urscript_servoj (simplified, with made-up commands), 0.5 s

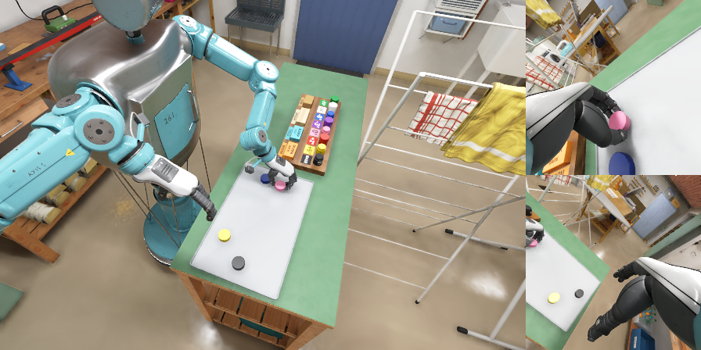R joints 111 89 -71 140 86 -87 51, 369 -330 308, 0 0 -100, 100 0 0, 96, tips 15 -12 123, 21 106 124, 4 106 125. L joints 76 10 -94 91 32 -87 97, 513 0 29, 0 0 -100, -98 -20 0, 30, tips 14 -23 124, 25 -69 125, 6 -68 124. Torso joints 301. Base. Camera 602 -576 797, -17 60 -78, 95 32 4
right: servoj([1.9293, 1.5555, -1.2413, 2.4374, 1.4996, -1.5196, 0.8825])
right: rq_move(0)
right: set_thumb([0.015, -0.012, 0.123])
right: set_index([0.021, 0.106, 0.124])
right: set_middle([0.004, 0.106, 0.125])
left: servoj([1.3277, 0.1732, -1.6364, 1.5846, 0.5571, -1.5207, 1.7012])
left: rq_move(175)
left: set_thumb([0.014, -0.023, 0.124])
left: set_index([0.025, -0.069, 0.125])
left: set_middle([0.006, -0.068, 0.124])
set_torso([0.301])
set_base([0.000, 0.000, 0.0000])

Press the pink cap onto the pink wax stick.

right: servoj([1.9291, 1.5545, -1.2415, 2.4378, 1.4990, -1.5200, 0.8837])
left: servoj([1.4504, 0.3770, -1.5376, 1.7697, 0.6851, -1.5522, 1.5673])
left: rq_move(214)
left: set_thumb([0.019, -0.059, 0.110])
left: set_index([0.021, -0.047, 0.119])
left: set_middle([0.006, -0.051, 0.119])
